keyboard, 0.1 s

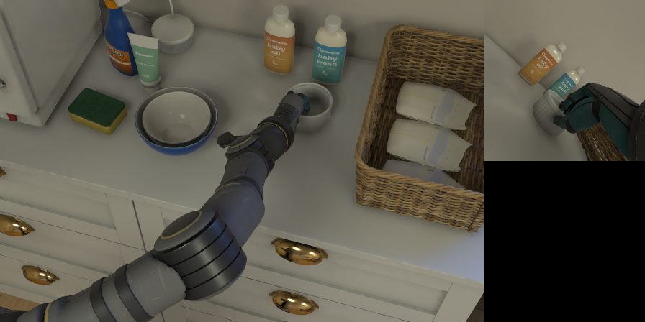R 91 955 816, 29 83 48, 43 -56 71, 2, tips 13 30 104, 18 45 105, 3 45 105. Camera 998, -1 80 60, 100 1 0

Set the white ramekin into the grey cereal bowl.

> a3 r10 s1 x2
